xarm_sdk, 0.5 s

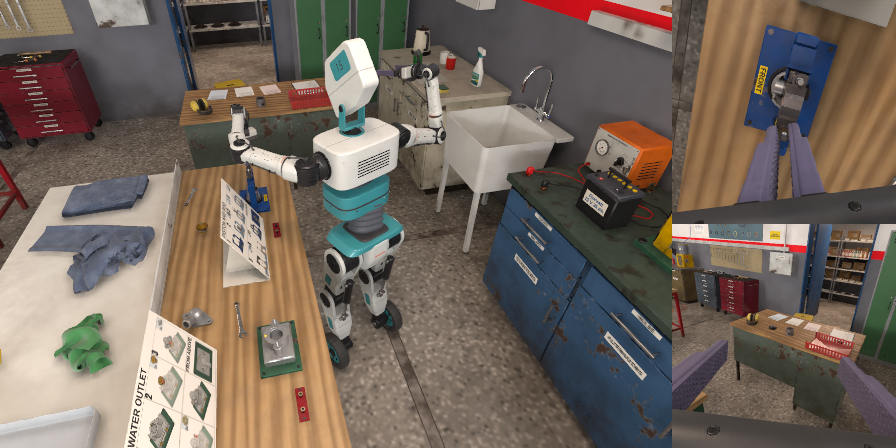R 390 -495 563, 98 8 -19, 7 -100 -6, 128. L 601 236 217, 0 0 -100, 3 100 0, 12. Base. Camera -1095 954 1235, 63 -46 -62, -61 -79 -2
right.set_servo_cartesian([390.2, -495.1, 563.3, -161.5, -78.5, -14.0])
right.set_gripper_position(850)
left.set_servo_cartesian([601.3, 236.3, 217.3, -179.9, 0.0, 178.5])
left.set_gripper_position(79)
base.move(0.0, 0.0, 0.0)

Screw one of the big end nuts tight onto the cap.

right.set_servo_cartesian([390.1, -495.1, 563.4, -161.5, -78.5, -14.0])
left.set_servo_cartesian([601.2, 236.5, 217.5, -179.9, -0.1, 174.4])
left.set_gripper_position(178)
base.move(-0.2, -0.1, 0.0)
